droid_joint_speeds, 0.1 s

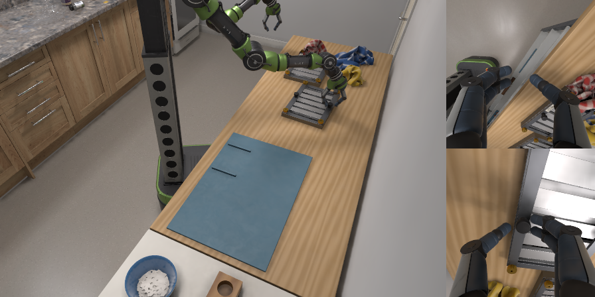R joints -2 33 56 -16 -51 -155, 728 -218 915, 0 0 -100, -95 30 0, 31, tips 0 -25 145, 12 24 146, -12 24 147. L joints 34 15 97 23 -79 146, 541 476 997, 0 -1 -100, 100 -4 0, 30, tips 0 24 145, 12 -23 146, -12 -23 147. Torso joints 737. Base. Camera 95 -1531 1904, 5 72 -69, 100 -7 0

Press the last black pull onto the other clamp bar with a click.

[0.00, -0.15, 0.49, 0.07, -0.33, -0.11, 0.75, 0.000, 0.000, 0.000, 0.000, 0.000, 0.000, 0.000, 0.000, 0.000, 0.00, 0.00, 0.00, 0.00, 0.00, 0.00, 0.76, 0.000, 0.000, 0.000, 0.000, 0.000, 0.000, 0.000, 0.000, 0.000, 0.000, 0.000, 0.000, 0.00]
